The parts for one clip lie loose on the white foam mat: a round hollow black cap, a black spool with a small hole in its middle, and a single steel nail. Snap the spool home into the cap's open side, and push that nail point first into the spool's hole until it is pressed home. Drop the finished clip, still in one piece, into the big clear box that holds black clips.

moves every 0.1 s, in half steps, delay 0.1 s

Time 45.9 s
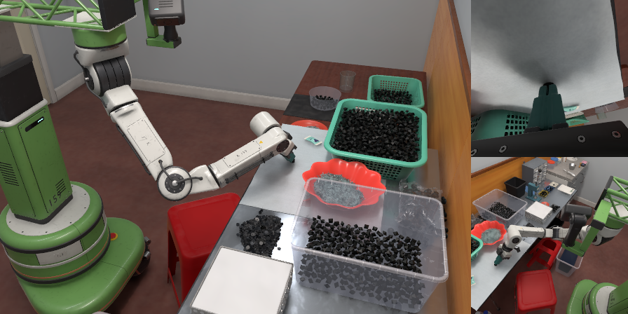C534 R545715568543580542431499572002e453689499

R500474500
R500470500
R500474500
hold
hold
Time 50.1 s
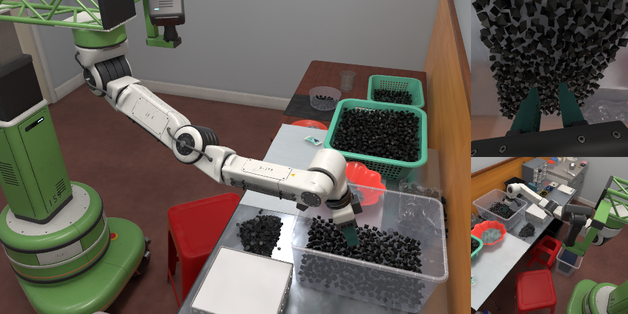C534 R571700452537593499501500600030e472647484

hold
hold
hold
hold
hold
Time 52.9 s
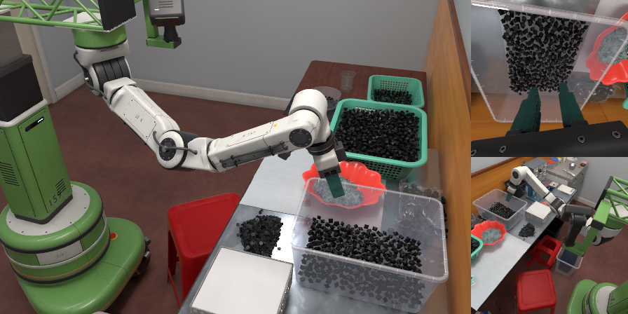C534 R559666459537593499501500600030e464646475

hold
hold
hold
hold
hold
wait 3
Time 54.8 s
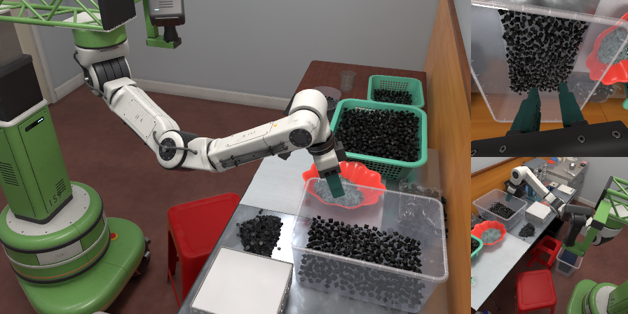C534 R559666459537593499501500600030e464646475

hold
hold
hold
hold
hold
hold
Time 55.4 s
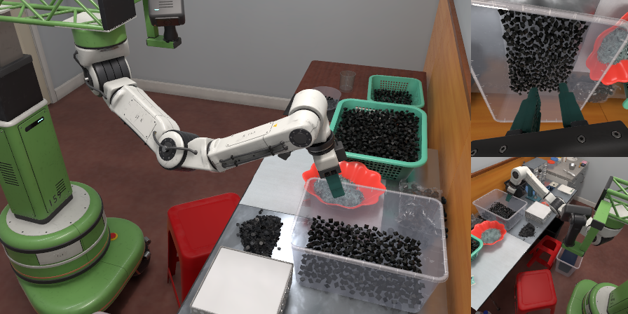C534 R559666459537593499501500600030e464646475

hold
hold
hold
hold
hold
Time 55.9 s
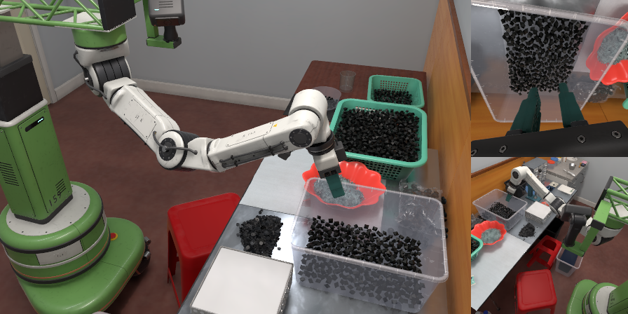C534 R559666459537593499501500600030e464646475

hold
hold
hold
hold
hold
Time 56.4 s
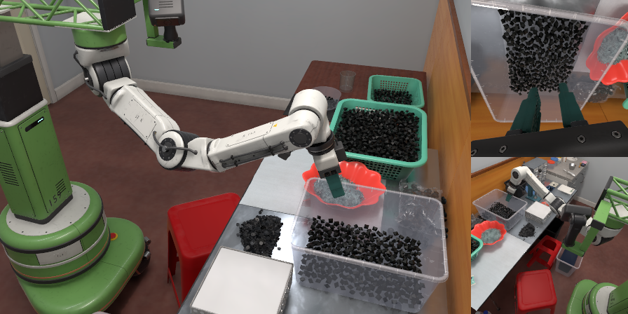C534 R559666459537593499501500600030e464646475

hold
hold
hold
hold
hold
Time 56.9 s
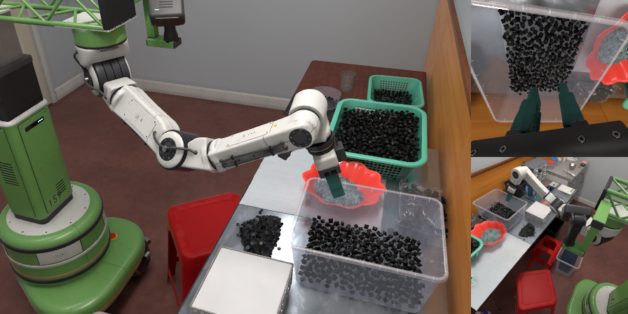C534 R559666459537593499501500600030e464646475

hold
hold
hold
hold
hold
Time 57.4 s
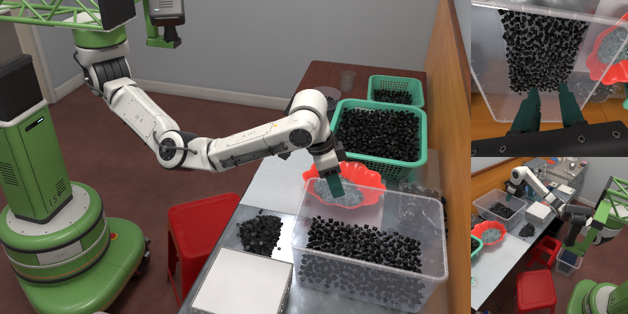C534 R559666459537593499501500600030e464646475

hold
hold
hold
hold
hold
hold
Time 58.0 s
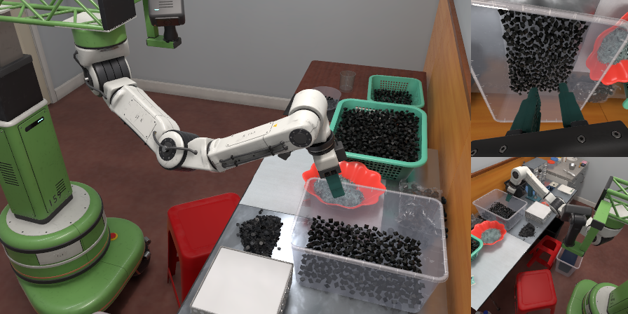C534 R559666459537593499501500600030e464646475

hold
hold
hold
hold
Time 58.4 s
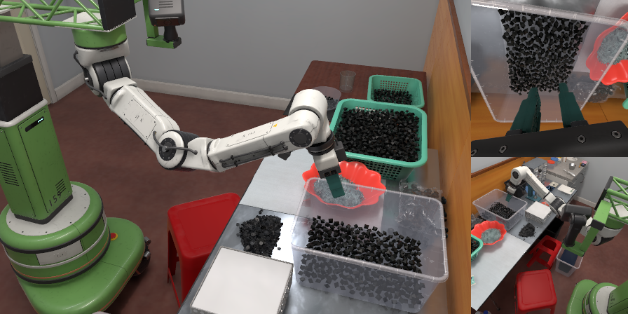C534 R559666459537593499501500600030e464646475

hold
hold
hold
hold
hold
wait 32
done
